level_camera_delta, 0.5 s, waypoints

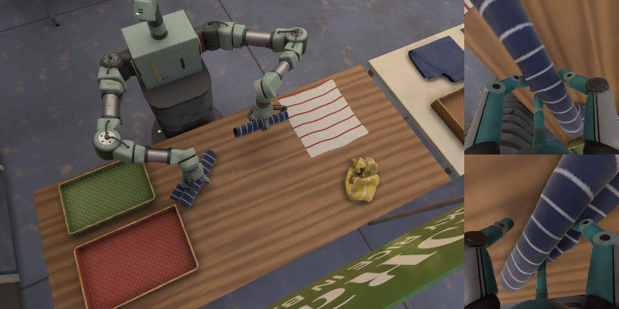R -156 1180 356, 4 100 -2, -90 5 44, 101, tips 0 -59 147, 50 29 147, -51 30 147. L 132 1067 588, 1 100 -3, 41 -3 -91, 45, tips 0 39 148, 19 -18 145, -19 -18 144. Base. Camera 1203, 0 93 37, 100 -1 0

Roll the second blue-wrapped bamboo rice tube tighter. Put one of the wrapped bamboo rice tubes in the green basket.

R500500500500500500461t500519500i481489500m519489500 L500499500500500500485t500480494i492511495m508512495 B500500500
